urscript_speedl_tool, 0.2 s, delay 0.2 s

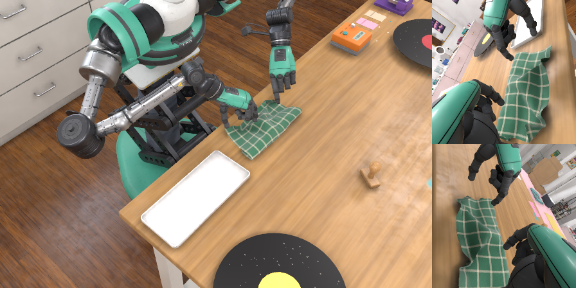R 75 903 845, 17 97 -16, 98 -14 16, 45, tips 15 5 124, 15 87 126, 6 43 74, -10 40 66, -21 39 59. L 194 907 971, 16 98 -15, 12 14 98, 44, tips 15 -6 125, 15 -88 126, 6 -43 74, -10 -40 66, -21 -39 60. Base. Camera 1773, 0 77 64, 100 0 0

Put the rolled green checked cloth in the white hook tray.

speedl(in_tool([-0.042, 0.012, 0.012, 0.11, 0.22, 0.66]), a=5) # right
rq_move(137) # right
set_thumb([0.000, 0.000, 0.000]) # right
set_index([0.000, 0.000, 0.000]) # right
set_middle([0.000, 0.000, 0.000]) # right
set_ring([0.000, 0.000, 0.000]) # right
set_little([0.000, 0.000, 0.000]) # right
speedl(in_tool([-0.039, -0.015, 0.008, -0.06, 0.25, -0.67]), a=5) # left
rq_move(137) # left
set_thumb([0.000, 0.000, 0.000]) # left
set_index([0.000, 0.000, 0.000]) # left
set_middle([0.000, 0.000, 0.000]) # left
set_ring([0.000, 0.000, 0.000]) # left
set_little([0.000, 0.000, 0.000]) # left
set_base([0.000, 0.000, 0.00])
